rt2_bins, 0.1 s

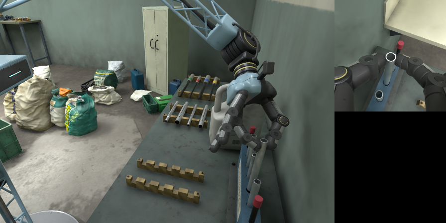R 879 -92 1075, 4 -83 -55, -100 -7 4, 9, tips 0 -17 175, 30 99 175, 0 15 177, -30 103 173. Camera 677 -473 1364, -3 87 -49, 100 3 0

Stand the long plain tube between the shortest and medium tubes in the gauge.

0 128 128 126 128 128 128 255 128 128 128 128 128 128 128 128 128 128 128 128
